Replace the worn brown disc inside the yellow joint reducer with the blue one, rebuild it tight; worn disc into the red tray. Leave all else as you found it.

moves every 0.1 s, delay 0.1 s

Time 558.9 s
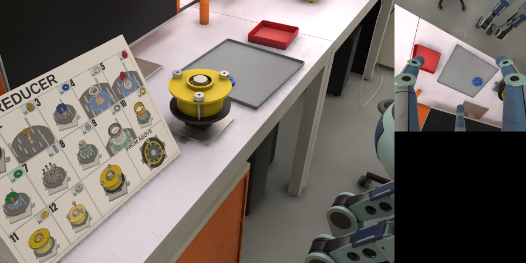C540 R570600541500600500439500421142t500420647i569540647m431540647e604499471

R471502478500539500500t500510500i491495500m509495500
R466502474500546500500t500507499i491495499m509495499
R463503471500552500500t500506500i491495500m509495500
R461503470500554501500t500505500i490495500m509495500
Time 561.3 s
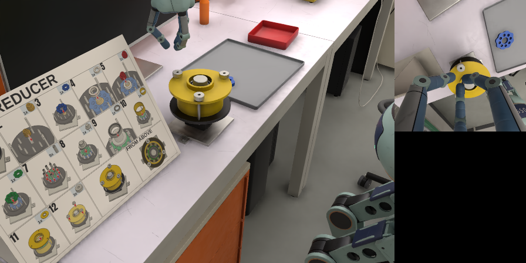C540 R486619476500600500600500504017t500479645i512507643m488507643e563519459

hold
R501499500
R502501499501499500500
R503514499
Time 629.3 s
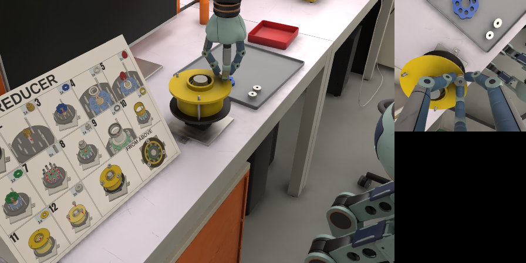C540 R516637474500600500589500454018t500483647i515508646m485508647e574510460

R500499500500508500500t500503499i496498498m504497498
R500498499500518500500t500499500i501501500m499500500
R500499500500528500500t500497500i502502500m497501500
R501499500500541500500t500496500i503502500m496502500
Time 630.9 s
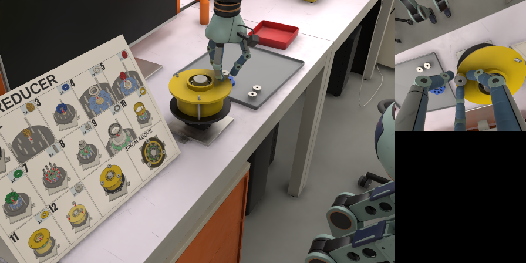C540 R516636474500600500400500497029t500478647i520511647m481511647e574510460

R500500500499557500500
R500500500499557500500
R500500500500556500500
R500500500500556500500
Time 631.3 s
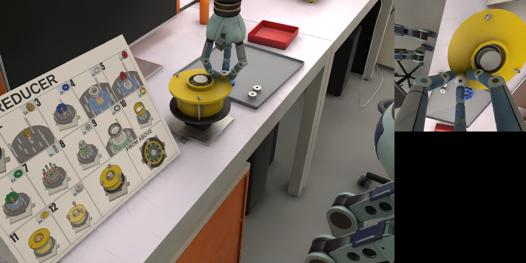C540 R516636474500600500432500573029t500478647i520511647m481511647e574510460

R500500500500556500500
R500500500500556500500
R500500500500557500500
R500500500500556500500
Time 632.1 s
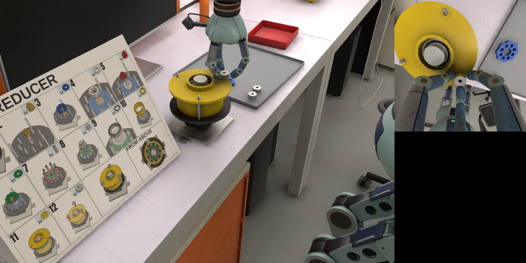C540 R516636474500600499573500569029t500478647i520511647m481511647e574510460

hold
hold
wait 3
R500501500
hold
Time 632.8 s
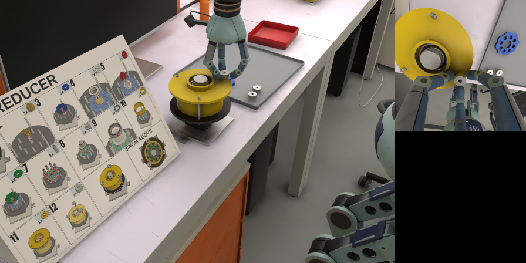C540 R516636474500600499579500561029t500478647i520511647m481511647e574510460

hold
hold
Rt500506500i495498500m505497500
R500500500500499500500
R500500500500495500500t500506500i495498500m505497500
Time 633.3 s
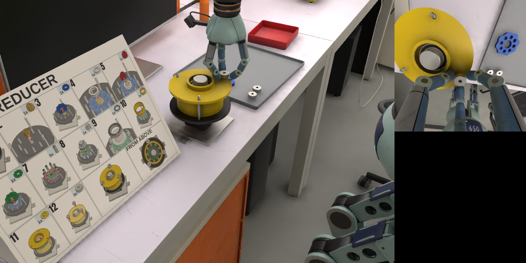C540 R516636474500600499579500561025t500481647i518510647m482510647e574510460

R500500500500490500500t500501499i495497499m501499499
R500500500500481500500t500505498i496497498m505497498
R500500500500471500500t500510495i490493494m512494494
R500500500500459500500t500512495i489492493m514493493
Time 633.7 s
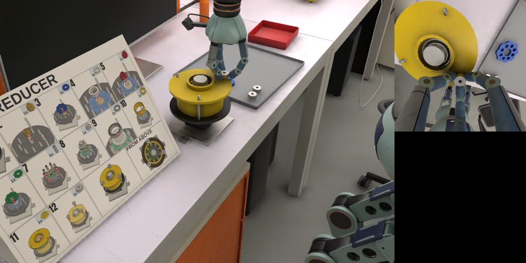C540 R516636474500600500564500577020t500482647i515510647m484509647e574510460

R500500500500449500500
R500499500500445500500t500512494i488491493m514492492
R500499500500444500500t500513494i487490492m515491492
R500499500500444500500t500514493i485489491m516490491
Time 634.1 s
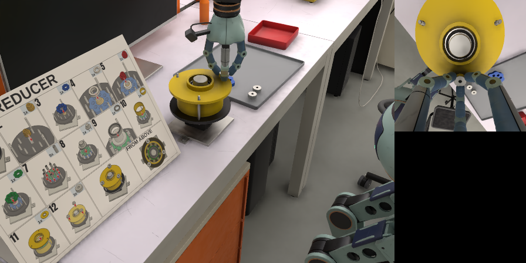C540 R516636474500600500494500600018t500483647i515509646m485509646e574510460

R500499500500444500500
R500499500500444500500
R500499500500444500500
R500499500500444500500
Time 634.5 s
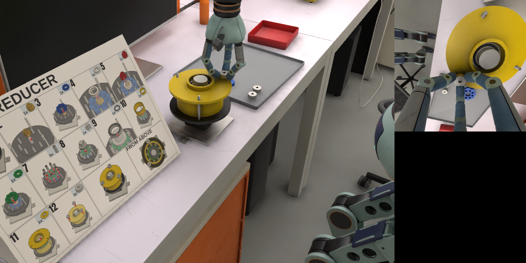C540 R516636474500600500422500562018t500483647i514509646m485509646e574510460

R500499500500444500500
R500499500500444500500
R500499500500444500500
R500499500500444500500i486488491
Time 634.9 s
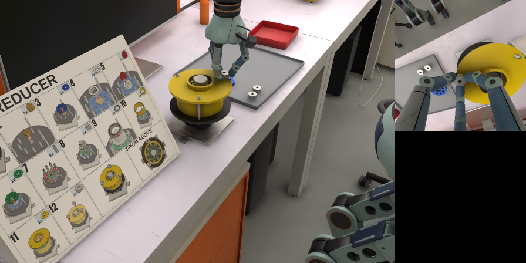C540 R516636474500600500401500483018t500483647i514509646m485509646e574510460

R500499500500444500500
R500499500500445500500
R500499500500444500500
R500499500500444500500
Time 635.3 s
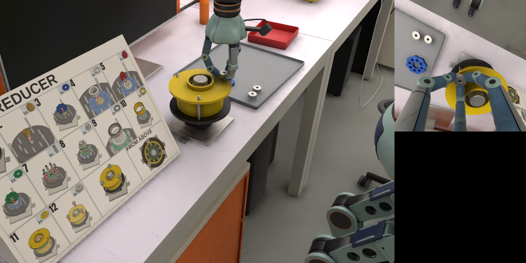C540 R516636474500600500447500415018t500483647i515509646m485509646e574510460

R500499500500444500500
R500499500501444500500
R500499500501444500500
R500499500500444500500
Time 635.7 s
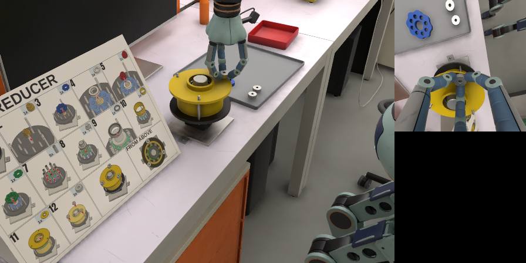C540 R516636474500600500528500404018t500483647i515509646m485509646e574510460

R500499501500447500500
R500499501500456500500
R500499500500468500500
R500499500500482500500
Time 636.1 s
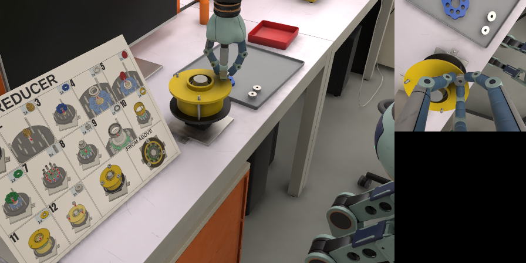C540 R516636474500600500584500446018t500483647i515509646m485509646e574510460

Rt500512495i489488493m513491493
Rt500510495i491490494m511492494
hold
Rt500508497i493493496m508494496
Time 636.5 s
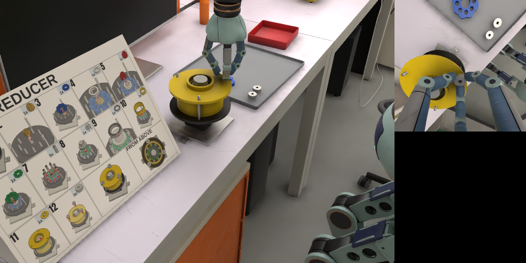C540 R516636474500600500589500454019t500483647i515509646m485509646e574510460

R500499501500503500500t500503499i497498499m503498499
R500499501500507500500t500499500i501501500m499501500
R500500500500517500500t500497500i503502500m497501500
R500500500500529500500t500496500i504502500m496502500
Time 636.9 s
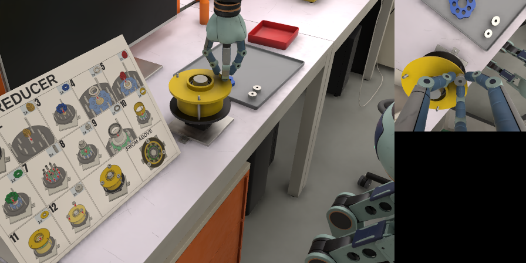C540 R516636474500600500585500447022t500481647i516509647m484511647e574510460

R500500500500542500500
R500500500500551500500t500497500i501501500m498501500
R500500500500555500500
R500500500500556500500i500500499
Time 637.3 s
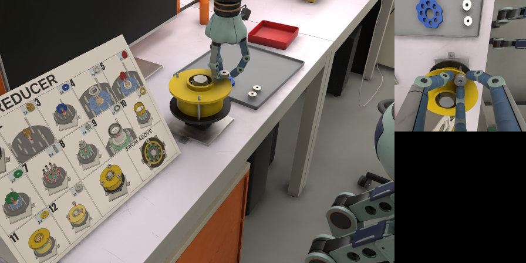C540 R516636474500600500524500403029t500477647i519511647m481512647e574510460

R500500500500556500500i501500500
R500500500500556500500t500501499i501500500
R500500500500557500500
R500500500500557500500
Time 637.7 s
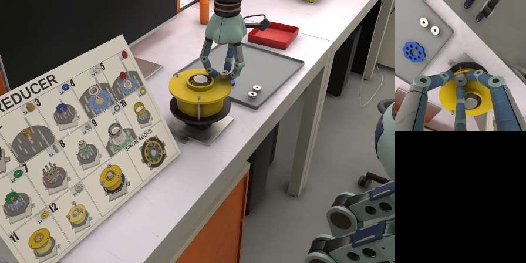C540 R516636474500600500453500412029t500477647i519511646m481512647e574510460

R500500500499556500500
R500500500499556500500
R500500500500556500500
R500500500500556500500
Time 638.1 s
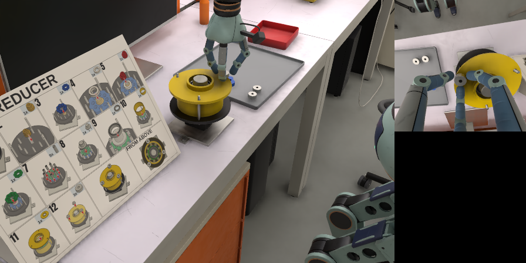C540 R516636474500600500403500477029t500478646i519511646m481512647e574510460

R500500500500556500500
R500500500500556500500
R500500500500556500500
R500500500500556500500
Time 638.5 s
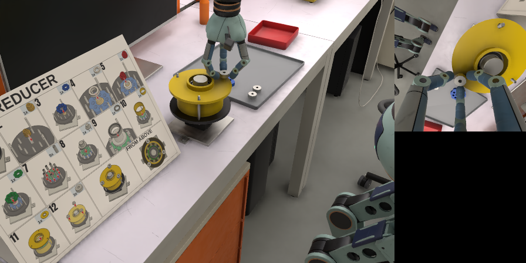C540 R516636474500600500418500557029t500478646i519511646m481512647e574510460

R500500500500556500500
R500500500500557500500
R500500500500556501500
R500500500500556501500
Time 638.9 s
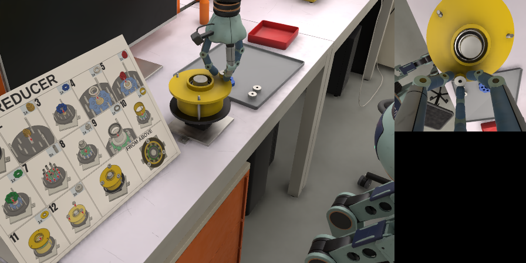C540 R516636474500600500488500599029t500478646i519511646m481512647e574510460

R500500500500557500500
R500500500500554500500
R500500500500544500500
R500500500500532500500
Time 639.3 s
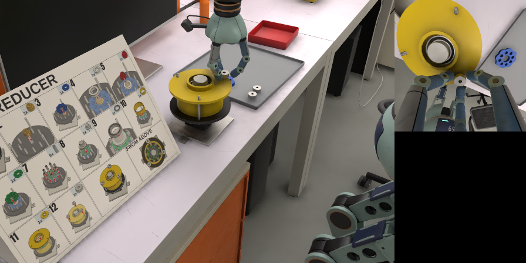C540 R516636474500600500564500577029t500478646i519511646m481512647e574510460

R500500500500517500500
R500500500500506500500
hold
hold
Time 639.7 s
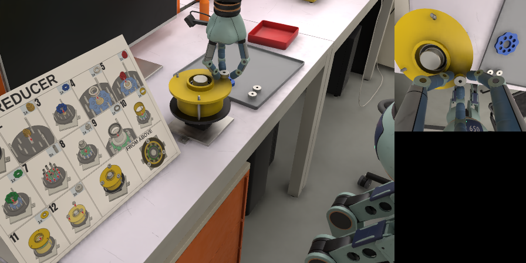C540 R516636474500600500580500561029t500478646i519511646m481512647e574510460

R500500500500499500500t500504500i496498500m505497499
R500500500500498500500
R500500500500495500500t500504500i496498500
R500500500500491500500t500499500i496498500m504497500
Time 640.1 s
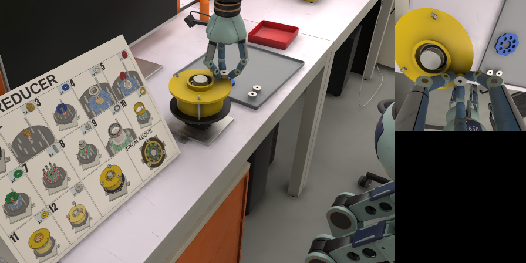C540 R516636474500600500578500562022t500481646i517510647m484510646e574510460

R500500500500481500500i496497500m499500500
R500500500500470500500t500505498i495497497m506497497
R500500500500459500500t500510496i489493493m512494493
R500500500500449500500t500513495i486491491m516492492
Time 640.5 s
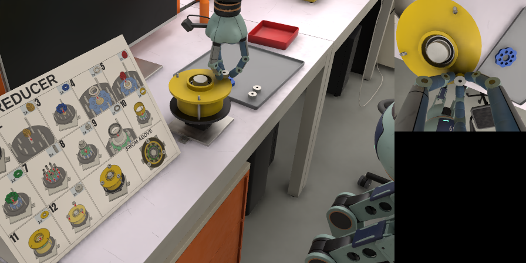C540 R516636474500600500552500586020t500481646i515510647m484508646e574510460

R500500500500445500500t500512495i485490491m517492491
R500499500500444500500
R500499500500445500500
R500499500500444500500
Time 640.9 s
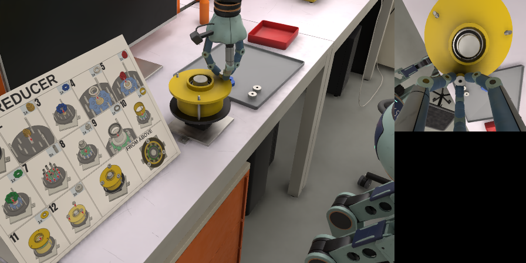C540 R516636474500600500473500596018t500483646i514510646m485507646e574510460

R500499500500444500500
R500499500500444500500
R500499500500444500500
R500499500500444500500
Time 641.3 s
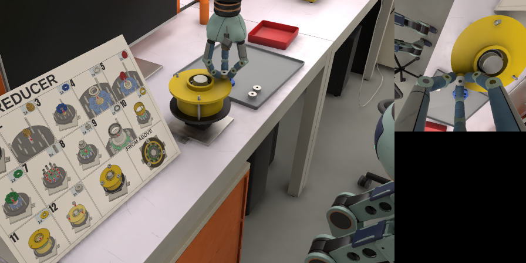C540 R516636474500600500411500545018t500483646i514510646m485507646e574510460

R500499500500444500500
R500499500501444500500
R500499500501443500500i485489491m517494492
R500499500500443500500
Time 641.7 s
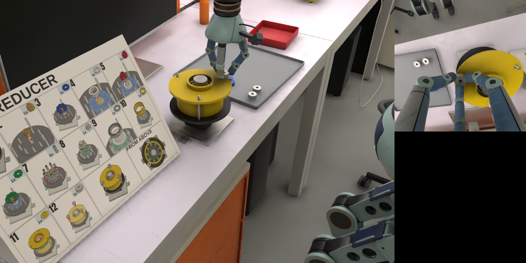C540 R516636474500600500407500463018t500483646i514510646m485507646e574510460

R500500500500444500500
R501500500500444500500
R501499500500445500500i486490492
R501499500500444500500t500511495i485489491
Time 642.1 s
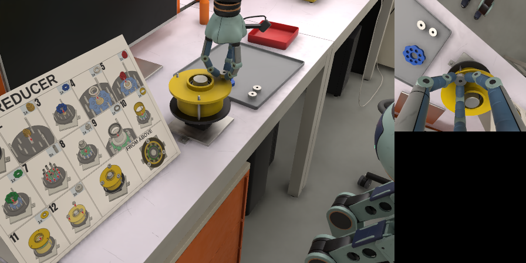C540 R516636474500600500466500406018t500483646i514510646m485508646e574510460

R501500500500444500500
R501500500501444500500
R501499500501445500500
R501499500500446500500
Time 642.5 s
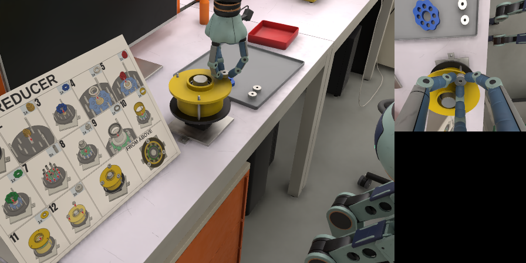C540 R516636474500600500546500411018t500483646i514510646m485508646e574510460

R500500501500455500500
R500500501500467500500
R500499500500482500500
hold
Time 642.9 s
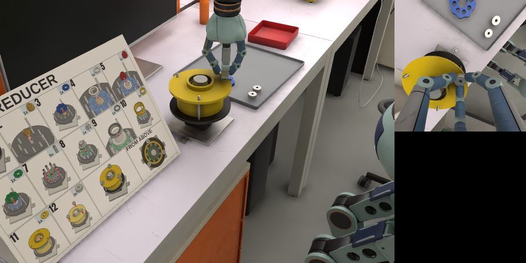C540 R516636474500600500588500453018t500483646i514510646m485508646e574510460

hold
R501500501500503500500t500508496i489492494m513495494
R500500501500508500500t500503499i496497498m505498498
R500500501500518500500t500499500i501501500m499500500
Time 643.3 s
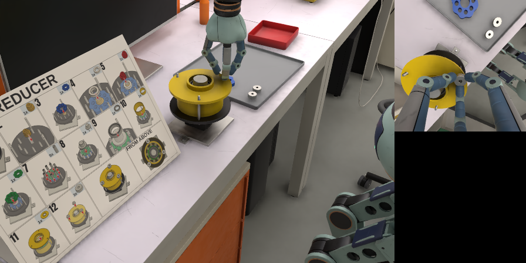C540 R516636474500600499588500452019t500483646i514510646m485508646e574510460

R501500501500529500500t500497500i502502500m497501500
R501500500500542500500t500497500i502502500m497501500
R500500500500551500500
R500500500500555500500i502501500
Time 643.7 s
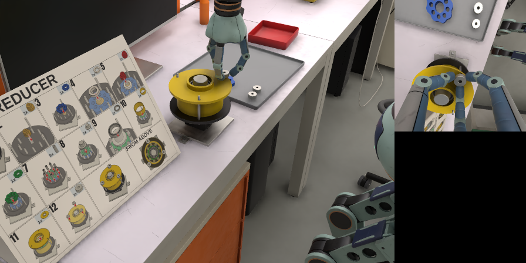C540 R516636474500600500553500415025t500480646i517511646m482510647e574510460

R500500500500556500500t500499500i502500500m499501500
R500500500500556500500
R500500500500557500500t500499500
R500500500499556500500
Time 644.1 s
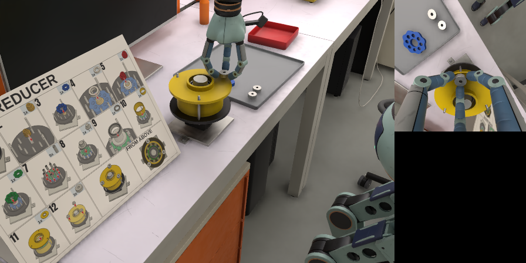C540 R516636474500600500472500404027t500479646i519512647m481511647e574510460

R500500500499556500500t500499500
R500500500500556500500
R500500500500557500500
R500500500500556500500
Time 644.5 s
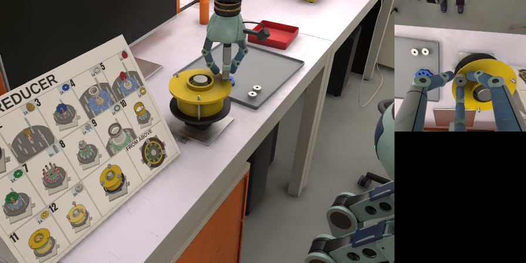C540 R516636474500600500410500457028t500478646i519512647m481511647e574510460

R500500500500556500500
R500500500499556500500
R500500500499557500500
R500500500500556500500
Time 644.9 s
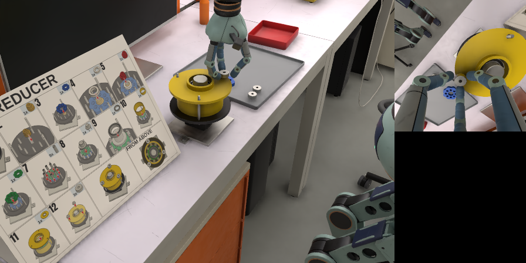C540 R516636474500600500408500539028t500478646i519512647m481511647e574510460

R500500500500555500500
R500500500500556500500
R500500500500557500500
R500500500500556500500
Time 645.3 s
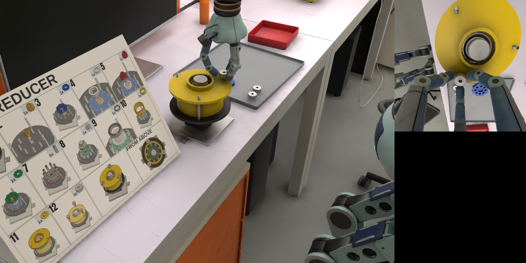C540 R516636474500600500468500595028t500478646i519512647m481511647e574510460

R500500500500555500500
R500500500500556500500
R500500500500555500500
R500500500500544500500
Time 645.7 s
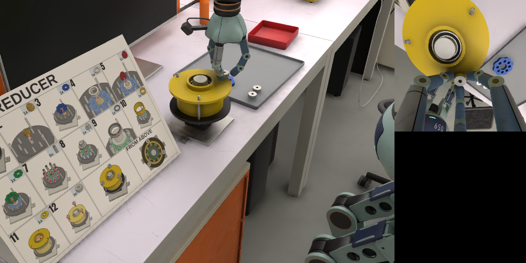C540 R516636474500600499549500587028t500478646i519512647m481511647e574510460

R500500500500532500500
R500500500500517500500
hold
R500500500501501500500
